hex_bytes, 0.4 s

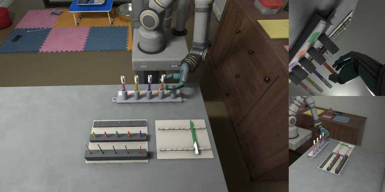R 66 499 455, -97 2 -23, 23 0 -97, 20, tips 12 23 105, 19 55 105, 5 55 105. Base. Camera 602, -1 79 62, 100 2 0

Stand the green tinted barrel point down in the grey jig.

79F80075F80080B805BDB800800800800800800800800800800800800
